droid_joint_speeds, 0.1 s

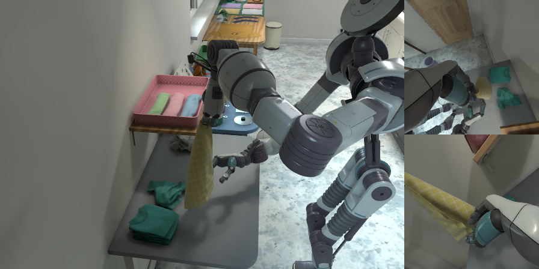R joints 33 26 -61 110 -35 -27 149, 572 186 935, 24 96 -14, 97 -24 1, 27, tips 21 35 154, 30 82 155, 6 82 154. L joints 118 57 -87 116 95 -105 166, 608 238 1255, 24 -45 -86, 19 -85 50, 0, tips 21 -50 154, 30 -67 155, 6 -62 154. Torso joints 535. Base. Camera 456 1285 1892, 13 -82 -56, -99 -15 -1

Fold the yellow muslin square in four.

[0.01, -0.09, -0.02, -0.09, -0.03, 0.00, 0.01, 0.78, 0.000, 0.000, 0.000, 0.000, 0.000, 0.000, 0.000, 0.000, 0.000, -0.02, 0.00, -0.01, 0.00, -0.01, 0.01, 0.00, 1.00, 0.000, 0.000, 0.000, 0.000, 0.000, 0.000, 0.000, 0.000, 0.000, 0.006, 0.000, 0.000, 0.00]
